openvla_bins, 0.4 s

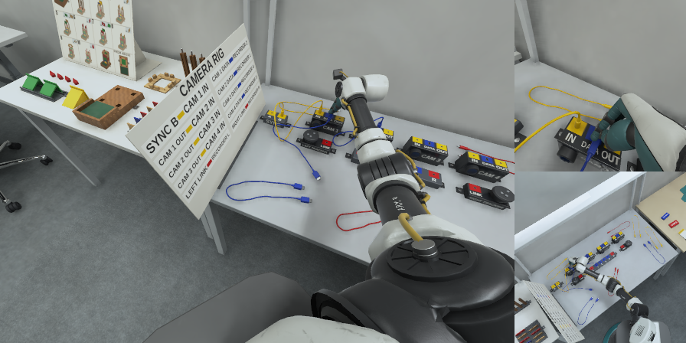R 285 -232 862, -35 46 82, 37 -73 57, 0, tips 9 51 120, 20 34 118, 6 45 65, -10 42 58, -21 41 53. Base. Head -29 50. Camera 1403, 3 -60 -80

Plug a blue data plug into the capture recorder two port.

127 127 125 129 129 127 17 127 107 133 125 151 133 128 128 133 128 126 131 127 128 131 128 128 128 128 128
